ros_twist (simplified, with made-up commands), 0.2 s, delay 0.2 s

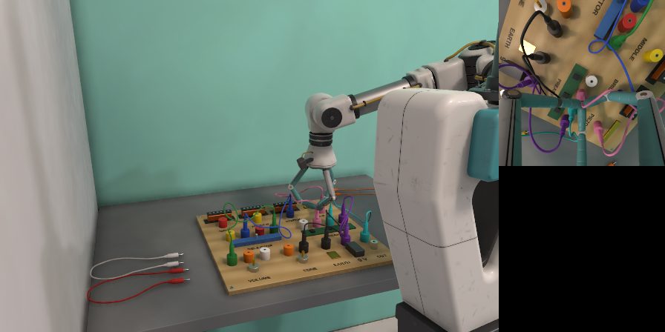R 557 -172 44, 0 -1 -100, 99 -13 0, 3, tips 0 -8 168, 8 5 168, -5 3 167. Base. Camera -262 416 516, 86 -40 -31, -43 -90 -1

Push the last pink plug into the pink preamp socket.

twist: {linear: {x: 0.000, y: 0.000, z: 0.000}, angular: {x: 0.00, y: 0.00, z: 0.00}}
gripper: {position: 0.032}
thumb: {thumb_x: 0.000, thumb_y: 0.057, thumb_z: -0.053}
index: {index_x: -0.065, index_y: -0.036, index_z: -0.069}
middle: {middle_x: 0.064, middle_y: -0.038, middle_z: -0.067}
cmd_vel: {linear: {x: 0.000, y: 0.000}, angular: {z: 0.00}}
